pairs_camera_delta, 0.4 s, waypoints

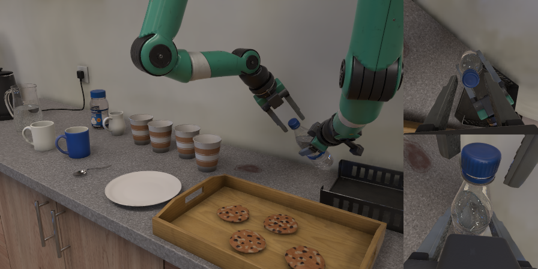R 323 28 1042, -6 20 98, 60 -77 20, 58. L 258 -36 984, 62 60 50, 77 -59 -24, 46. Base. Camera 472, 0 -95 -32

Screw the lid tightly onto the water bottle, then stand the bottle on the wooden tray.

R: position x=-1 y=-1 z=+0 rotation rx=+0.1 ry=+0.1 rz=-0.1 grip=-5 | L: position x=-12 y=-15 z=+0 rotation rx=+1.0 ry=-0.9 rz=-0.5 | base forward=+0 left=+0 turn_left=+0.0
